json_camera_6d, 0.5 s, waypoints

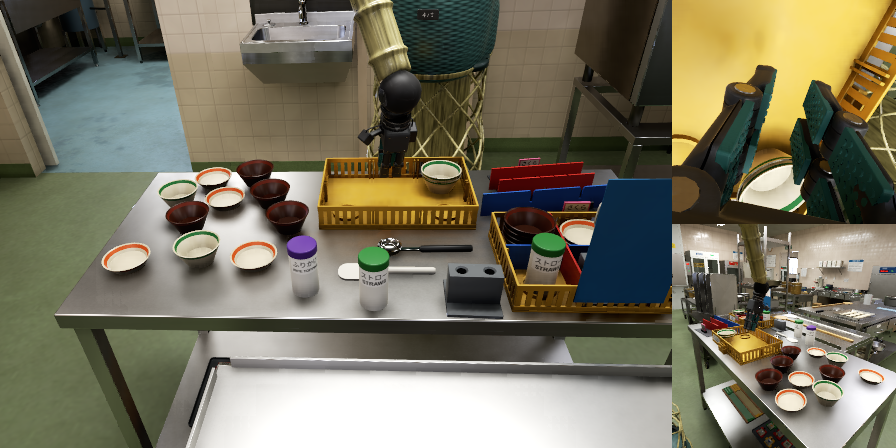R 130 -142 1237, 0 56 83, -8 -83 56, 23. Base. Camera 697, -4 -83 -56
{"arm": {"position": [0.130, -0.142, 1.237], "rotation": [-0.996, 0.067, -0.050, -0.084, -0.827, 0.556], "gripper": 0.023}, "base": [0.000, 0.000, 0.000]}

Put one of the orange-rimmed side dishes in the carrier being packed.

{"arm": {"position": [-0.066, -0.123, 1.227], "rotation": [-0.962, 0.163, -0.218, -0.249, -0.850, 0.465], "gripper": 0.023}, "base": [0.000, 0.000, 0.000]}
